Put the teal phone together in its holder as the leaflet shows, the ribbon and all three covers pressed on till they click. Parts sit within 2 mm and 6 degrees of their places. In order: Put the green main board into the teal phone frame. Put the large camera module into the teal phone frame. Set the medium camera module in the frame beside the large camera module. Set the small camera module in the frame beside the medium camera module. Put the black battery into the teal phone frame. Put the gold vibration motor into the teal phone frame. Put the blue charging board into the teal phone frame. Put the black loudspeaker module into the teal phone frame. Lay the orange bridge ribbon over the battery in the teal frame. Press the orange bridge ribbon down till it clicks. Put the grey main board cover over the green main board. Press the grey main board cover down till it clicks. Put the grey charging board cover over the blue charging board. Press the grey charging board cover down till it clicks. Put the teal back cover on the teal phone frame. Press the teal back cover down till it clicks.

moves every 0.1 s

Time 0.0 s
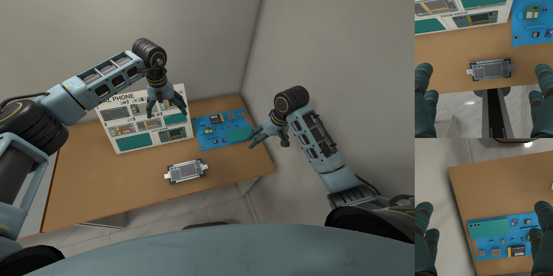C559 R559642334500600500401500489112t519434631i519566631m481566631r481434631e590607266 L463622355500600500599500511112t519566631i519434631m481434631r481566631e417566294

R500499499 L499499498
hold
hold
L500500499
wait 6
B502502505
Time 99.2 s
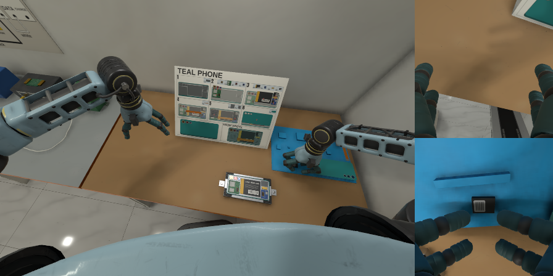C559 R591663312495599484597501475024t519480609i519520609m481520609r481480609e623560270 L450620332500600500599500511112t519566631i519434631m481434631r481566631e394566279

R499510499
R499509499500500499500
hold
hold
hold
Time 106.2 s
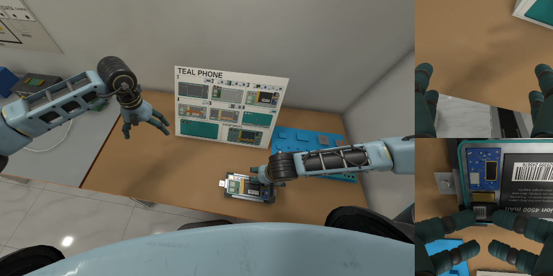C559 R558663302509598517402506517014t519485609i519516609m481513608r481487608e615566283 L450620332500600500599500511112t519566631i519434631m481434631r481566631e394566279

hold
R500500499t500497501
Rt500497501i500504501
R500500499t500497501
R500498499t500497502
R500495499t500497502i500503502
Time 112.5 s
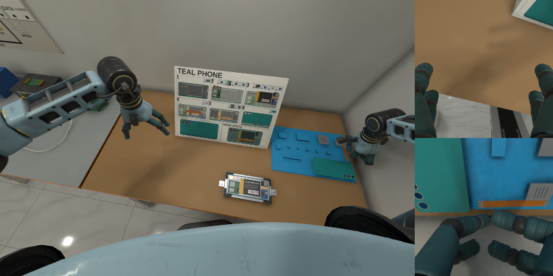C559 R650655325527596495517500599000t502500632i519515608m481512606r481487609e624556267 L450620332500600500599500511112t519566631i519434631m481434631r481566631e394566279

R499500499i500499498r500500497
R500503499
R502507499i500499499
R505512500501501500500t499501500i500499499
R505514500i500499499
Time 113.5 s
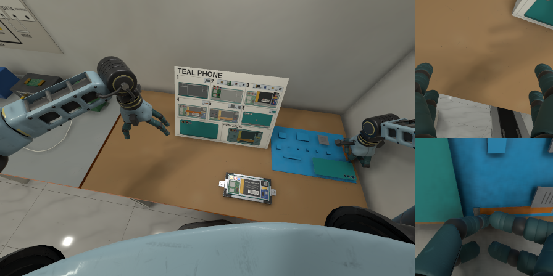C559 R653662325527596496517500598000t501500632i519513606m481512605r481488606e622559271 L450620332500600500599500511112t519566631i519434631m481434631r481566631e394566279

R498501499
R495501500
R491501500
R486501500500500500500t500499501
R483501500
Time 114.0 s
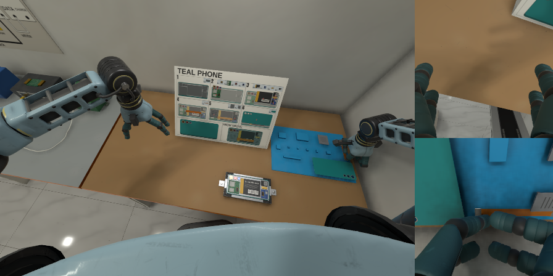C559 R650662325527596496517500598000t501502632i519513606m481512605r481488606e622559271 L450620332500600500599500511112t519566631i519434631m481434631r481566631e394566279

R481501500
R481501500
R481501500t500497501
R484501500
R488501499t500496502
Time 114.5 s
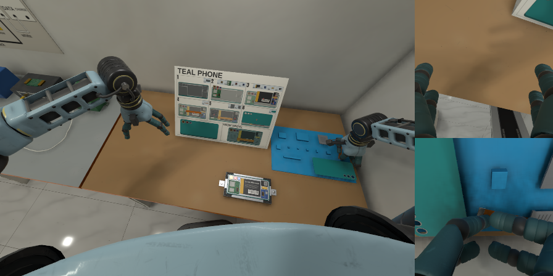C559 R644662326528596495518500598000t501502632i519513606m481512605r481488606e623558271 L450620332500600500599500511112t519566631i519434631m481434631r481566631e394566279

R492501499
hold
R496501499
Rt501495502
hold
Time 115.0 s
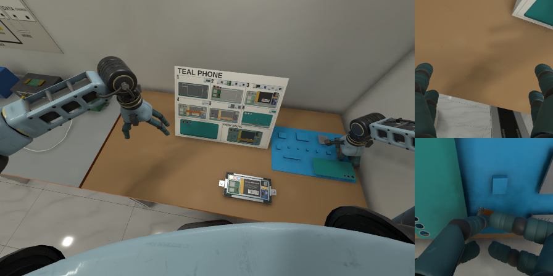C559 R643662326527596496518500598000t501502632i519513606m481512605r481488606e623558271 L450620332500600500599500511112t519566631i519434631m481434631r481566631e394566279

hold
Rt501495502
Rt501494502
R497501498
R496501498t501495501
R494501497
R493501497
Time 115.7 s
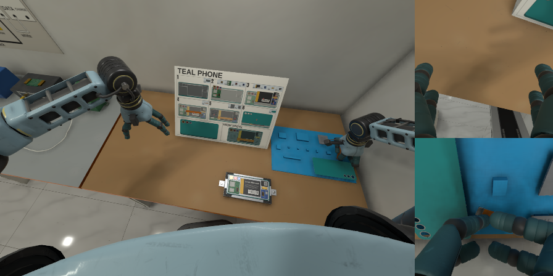C559 R643661325527596496518500598000t501500632i519513606m481512605r481488606e623558270 L450620332500600500599500511112t519566631i519434631m481434631r481566631e394566279

Rt500497501
R495500497
R497499498
R497497498
R498494499
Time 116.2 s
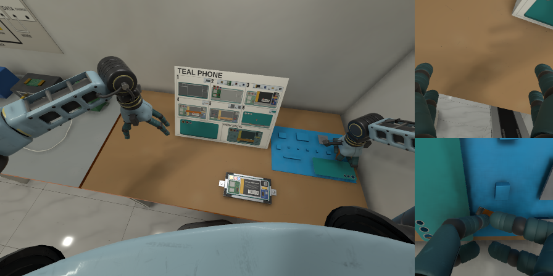C559 R641661325527596496517500598000t502499632i519513606m481512605r481488606e623558270 L450620332500600500599500511112t519566631i519434631m481434631r481566631e394566279

R499489500
R500483502t500501501
R500481503t500502500
R500483503t500503499
R500487502
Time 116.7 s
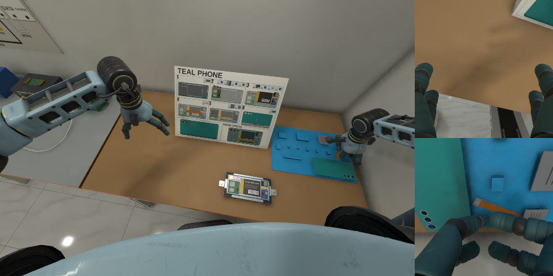C559 R641656326527596496517500598000t501499633i519513606m481512605r481488606e624556268 L450620332500600500599500511112t519566631i519434631m481434631r481566631e394566279

hold
hold
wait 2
Rr500499500
Rt502490503i500505508m500506508r500494508
Rt507471507i500521522m500522522r500478522
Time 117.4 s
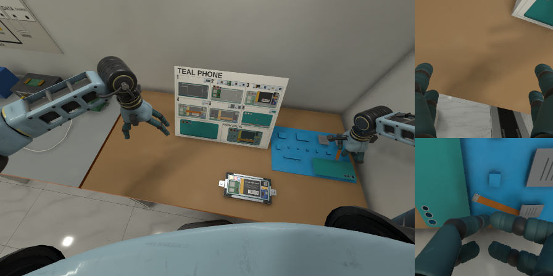C559 R641655326527596495517500598000t502499632i519514607m481513606r481487607e624556267 L450620332500600500599500511112t519566631i519434631m481434631r481566631e394566279

Rt511450504i500541526m500541526r500459526
Rt514449498i500547518m500548518r500453518
Rt511460493i500536507r500464507
hold
Rt503489496i500509499m500508499r500491499
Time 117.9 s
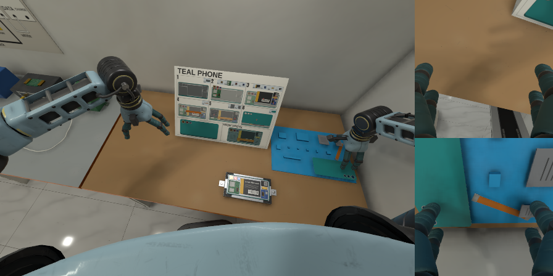C559 R641655326527596495517500598108t517439633i519563632m481563631r481437632e624556267 L450620332500600500599500511112t519566631i519434631m481434631r481566631e394566279

Rm500503500
Rt501504499i500494500m500493500r500506500
Rt500511500i500488500m500488500r500512500
Rt500512500m500488500
Rt500511500i500489500m500489500r500510500
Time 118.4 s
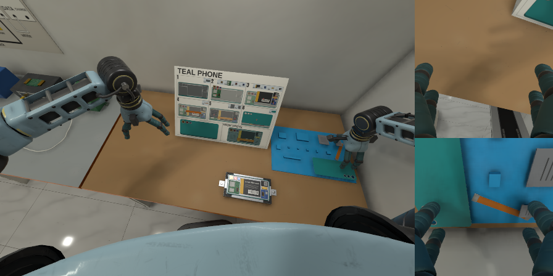C559 R641655326527596495517500598096t518444631i519556632m481556631r481444632e624556267 L450620332500600500599500511112t519566631i519434631m481434631r481566631e394566279

Rt500511500i500489500m500489500r500510500
Rt500511495i500489498m500489496r500511498
Rt500511490i500489493m500489491r500511494
Rt500516483i500488487m500486485r500511488
Rt500515485i500484483m500485484r500516483
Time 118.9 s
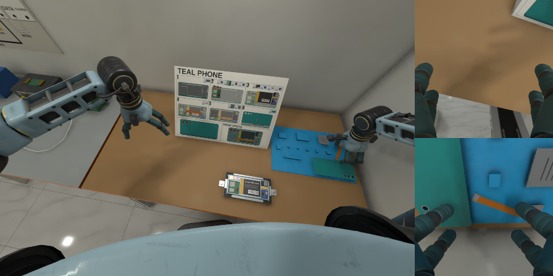C559 R641655326527596495517500598062t518462622i519541626m481540625r481459627e624556267 L450620332500600500599500511112t519566631i519434631m481434631r481566631e394566279

Rt500512488i500486485m500487487r500514485
Rt500509493i500490489m500490490r500511488
Rt500508496i500492493m500491494r500509492
Rt500509498i500492496m500492496r500508495
Rt500506499i500491498m500491498r500509498
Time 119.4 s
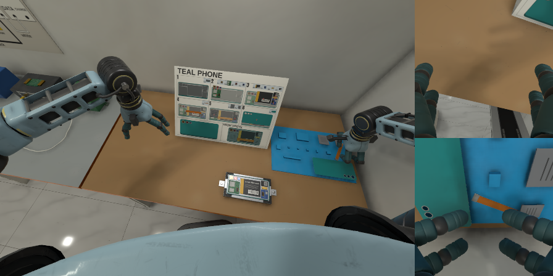C559 R641655326527596495517500598029t519479610i519524610m481523610r481476610e624556267 L450620332500600500599500511112t519566631i519434631m481434631r481566631e394566279

Rt500506499i500491499m500494499r500510499
Rt500504500i500494500m500495500r500505500
Ri500495500m500495500r500505500
Rt500502499i500497498m500497498r500502498
Rt500501500i500498500m500498500r500502500
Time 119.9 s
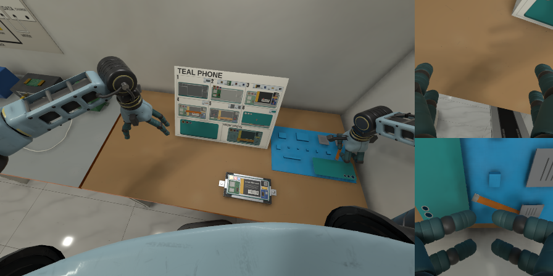C559 R641655326527596495517500598012t518486609i519515609m481515608r481485608e624556267 L450620332500600500599500511112t519566631i519434631m481434631r481566631e394566279

Ri500499500
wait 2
R499499499500499500500
R499499499500497500500
R499499499500495501500
R499499499500493502500
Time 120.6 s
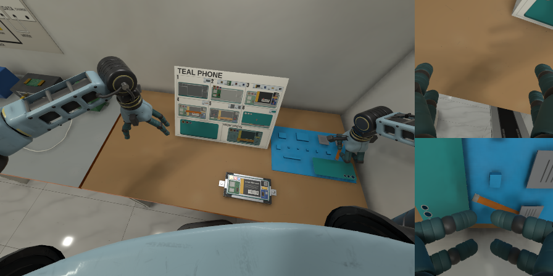C559 R641655326527596496514500599012t518486609i519514609m481514609r481485609e624556267 L450620332500600500599500511112t519566631i519434631m481434631r481566631e394566279

R499499499500490502500
R500499498501488503500
R500499498501486503500
R500498498500484504500
R499498499500482504500
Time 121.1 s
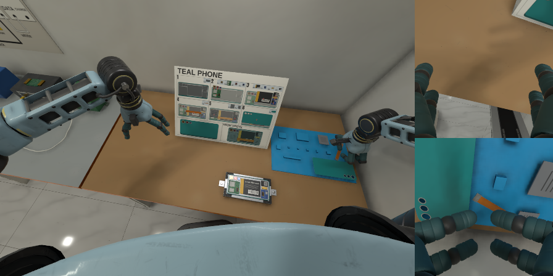C559 R641655326523597501497500600012t518486609i519514609m481514609r481485609e625555264 L450620332500600500599500511112t519566631i519434631m481434631r481566631e394566279

R499498499500482505500
R500499499500482505500
R500499499499482505500
R500499499499482504500
R500499499499482504500
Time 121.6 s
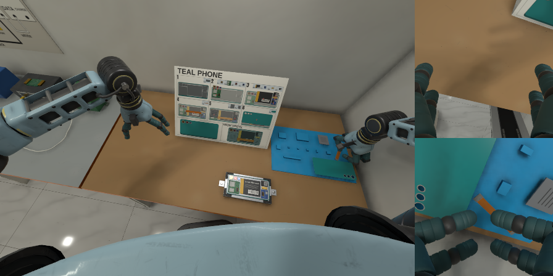C559 R641655326516599504473500596012t518486609i519514609m481514609r481486609e625555262 L450620332500600500599500511112t519566631i519434631m481434631r481566631e394566279

R500499499499482504500
R500499500498482504500
R500500500498482504500
R500501502498481504500
R501503502498481504500
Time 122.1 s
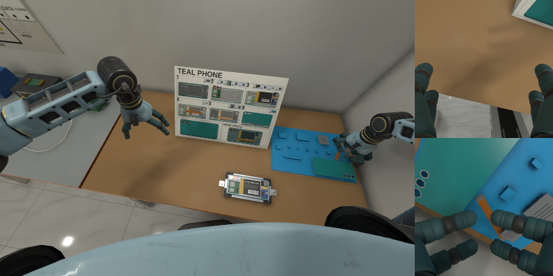C559 R642655327509599505451500587012t518486609i519514609m481514609r481486609e625555262 L450620332500600500599500511112t519566631i519434631m481434631r481566631e394566279

R501504503498482504500
R502506504497482504500
R502507504497482503500
R501508504497482503500
R501508504498483503500
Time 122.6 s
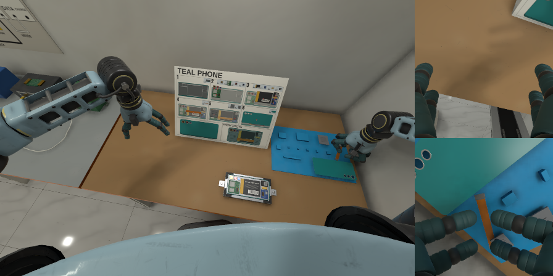C559 R642657328504600503433500574012t518486609i519514609m481514609r481486609e624557267 L450620332500600500599500511112t519566631i519434631m481434631r481566631e394566279

R501508504498484502500
R501508504498487502500e493507517
R501508504498489501500e492505519
R501508504498492501500e492507516
R501507503499494501500e493506513
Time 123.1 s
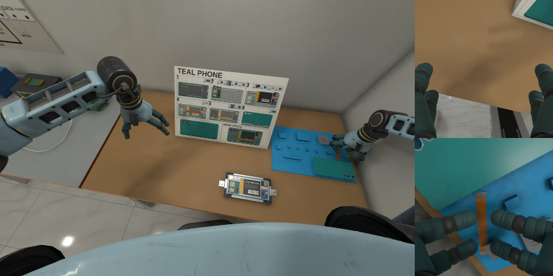C559 R643661330500600500420500560012t518486609i519514609m481514609r481486609e621559272 L450620332500600500599500511112t519566631i519434631m481434631r481566631e394566279

R500506503
R500504502500498500500
hold
R500501499
hold
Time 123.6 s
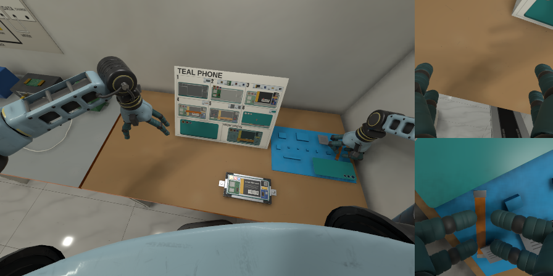C559 R643663331500600500419500558012t518486609i519514609m481514609r481486609e620561275 L450620331500600500599500511112t519566631i519434631m481434631r481566631e394566279

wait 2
R500500499
R501500499
R502503499
R502506499
R502509499
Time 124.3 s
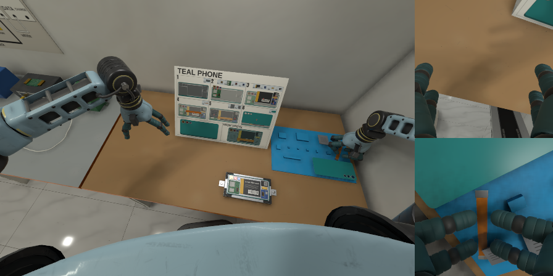C559 R644664331500600500419500558012t518486609i519514609m481514609r481486609e620562276 L450620332500600500599500511112t519566631i519434631m481434631r481566631e394566279

R501509499
R500508499
R499506499
hold
hold
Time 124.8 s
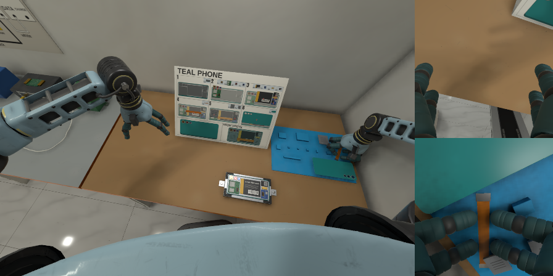C559 R644667331500600500419500558012t518486609i519514609m481514609r481486609e618564277 L450620331500600500599500511112t519566631i519434631m481434631r481566631e394566279

hold
hold
Rt500505500i500495500m500495500r500505500
hold
Rt500505500i500495500m500495500r500505500
Rt500505500i500495500m500495500r500505500
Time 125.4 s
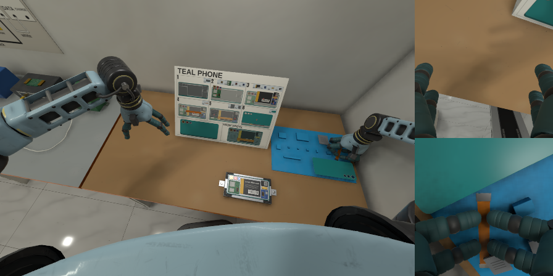C559 R645668331500600500419500558003t518490609i519510609m481510609r481490609e618564278 L450620332500600500599500511112t519566631i519434631m481434631r481566631e394566279

Rt500505500i500495500m500495500r500505500
Ri500495500m500495500r500505500
Rt500501499i500498499m500499499r500501499
Rt500502498i500496497m500497497r500503497
Rt500503498i500496497r500503497
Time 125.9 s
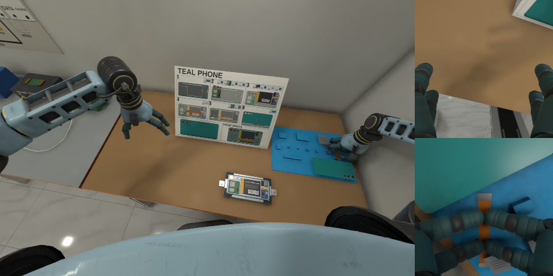C559 R645667331500600500419500558000t519493609i519508609m481508610r481492609e618564278 L450620332500600500599500511112t519566631i519434631m481434631r481566631e394566279

R499499499
R499498499
R499497499500503500500
R499497499500508500500
R499497499500514500500
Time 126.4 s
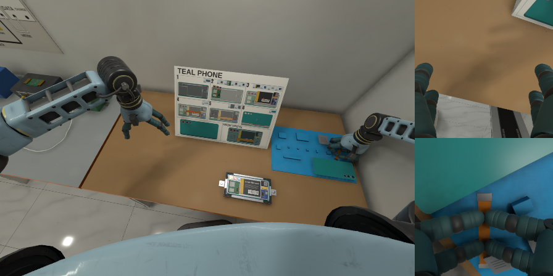C559 R644667331500600500420500560000t519493610i519508610m481508609r481492609e618564277 L450620332500600500599500511112t519566631i519434631m481434631r481566631e394566279

R499497499500518500500
R499497499500521500500
R499497499500522500500
R499495499500520500500
R499493499501517500500
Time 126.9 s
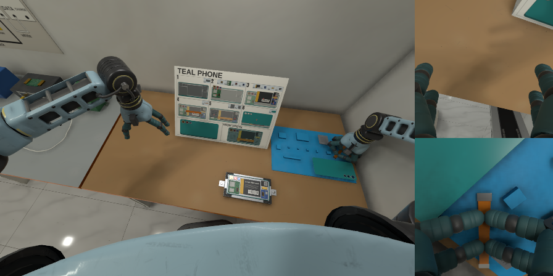C559 R644666331500600499439500579000t519493610i519508610m481508609r481492609e618563277 L450620331500600500599500511112t519566631i519434631m481434631r481566631e394566279

R499489498501513500500
R499487498500509500500
R499485498500506500500
R499485499500504500500
R499489499500503500500
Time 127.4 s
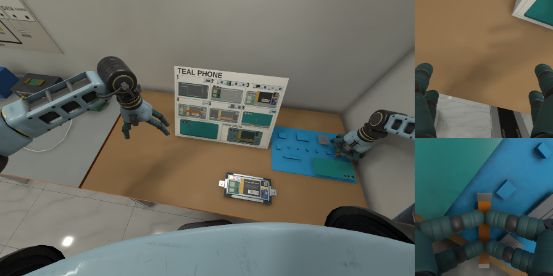C559 R644662331500600500449500586000t519493610i519508610m481508609r481492609e620561274 L450620332500600500599500511112t519566631i519434631m481434631r481566631e394566279

hold
hold
hold
hold
R499496499
R498492499
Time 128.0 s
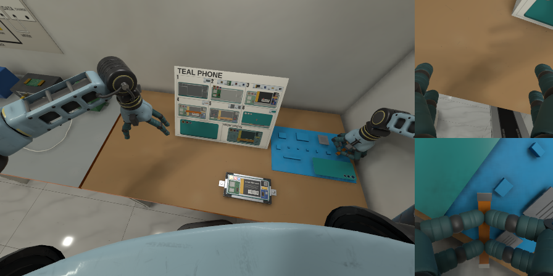C559 R644660331500600500451500587000t519493610i519508610m481508609r481492609e621560274 L450620331500600500599500511112t519566631i519434631m481434631r481566631e394566279

R494485498500501500500
R486479497500502500500
R472476495500505500500
R455476492500507500500
R436482488500510500500
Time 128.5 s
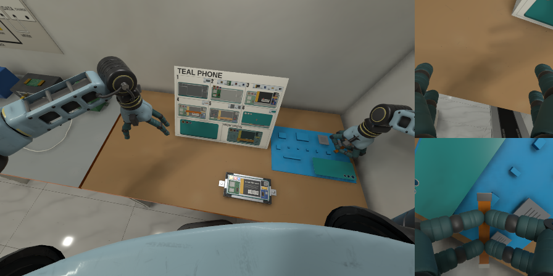C559 R635653330500600500455500589000t519493610i519508610m481508609r481492609e624556268 L450620331500600500599500511112t519566631i519434631m481434631r481566631e394566279

R422488485500513500500
R412494480500515500500
R408497477500516501500
R406499473500516501500
R406499469499517501500
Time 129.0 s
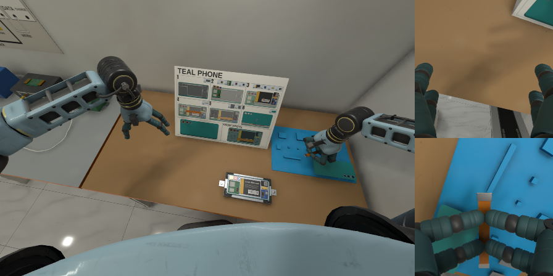C559 R603651323501600500473500596000t519493610i519508610m481508609r481492609e626554262 L450620332500600500599500511112t519566631i519434631m481434631r481566631e394566279

R407499465499517501500e496503516
R408499462499517501500e493504523
R409499459500517501500e489506530
R411500456500516501500e485510536
R413500453500516501500e480512543
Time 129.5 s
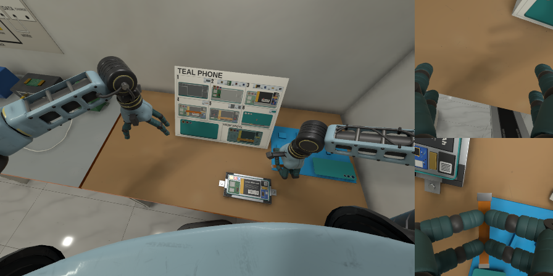C559 R568651309501600500495500600000t519493610i519508610m481508609r481492609e623556270 L450620332500600500599500511112t519566631i519434631m481434631r481566631e394566279

R416501451499516502500e473518547
R424506453499515502500
R434513457499513502500
R450520465499510501500
R465525474500507501500
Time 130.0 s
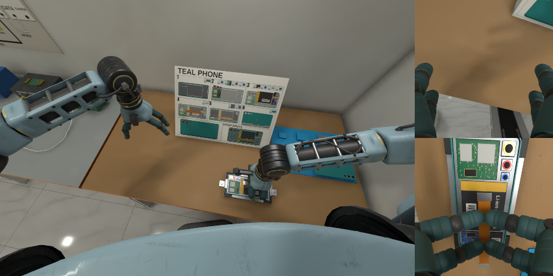C559 R543655293500600499513501599000t519493610i519508610m481508609r481492609e612565287 L450620332500600500599500511112t519566631i519434631m481434631r481566631e394566279

R480525484
R490523491
R496516496
R499511498
hold
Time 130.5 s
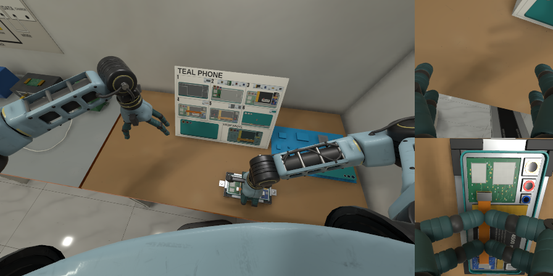C559 R539662290499600499515501599000t519493610i519508610m481508609r481492609e606571291 L450620332500600500599500511112t519566631i519434631m481434631r481566631e394566279

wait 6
R501500499
hold
hold
hold
R500500499500501500500
R500501499
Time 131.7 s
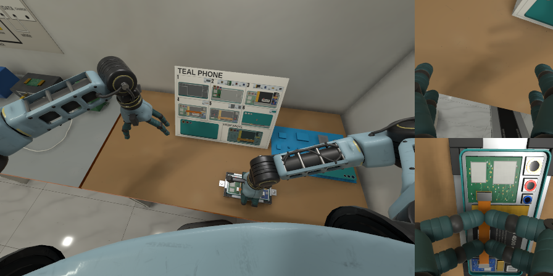C559 R539663290499600499516501599000t519493610i519508610m481508609r481492609e606571291 L450620332500600500599500511112t519566631i519434631m481434631r481566631e394566279

hold
R500502499
hold
hold
R500501499
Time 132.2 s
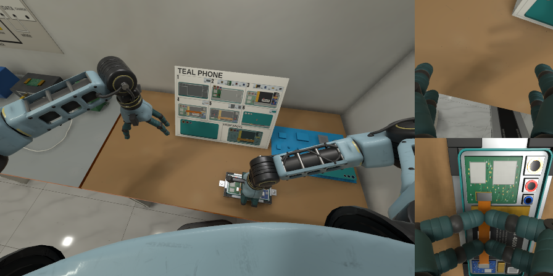C559 R539664290499600499516501599000t519493610i519508610m481508609r481492609e606572291 L450620332500600500599500511112t519566631i519434631m481434631r481566631e394566279

Rm500497498r500503498
Rt500501499i500498499m500498499r500501499
Rt500498499i500501499m500502499r500498499
Rt500495500i500504500m500504500r500496500
Rt500495500r500496500
Rt500496500i500505500m500504500r500496500
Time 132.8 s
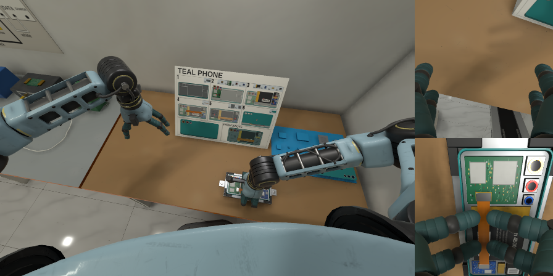C559 R539664290499600499516501599006t519489609i519511609m481511609r481489609e606572291 L450620332500600500599500511112t519566631i519434631m481434631r481566631e394566279

Ri500502500m500502500r500498500
hold
R500499499
R500497499t500501500
R500495499
R500495499
hold
